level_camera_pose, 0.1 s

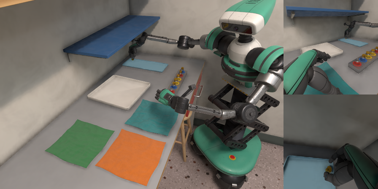R -120 718 1670, -17 98 -14, -67 -1 74, 15, tips 15 26 124, 16 68 125, 6 43 74, -10 40 67, -21 39 59. L 122 645 903, 18 74 65, 72 35 -60, 96, tips 15 12 123, 21 -106 124, 4 -106 125, -12 -107 122, -28 -104 102. Base. Camera 760, -3 56 83, 100 5 0
R470680667483598486433499574015t500500500i500500500m500500500r500500500l500500500 L530661476518574565572535440096t500500500i500500500m500500500r500500500l500500500 B500500500

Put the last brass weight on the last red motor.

R471680669483598486433499574015l499500500
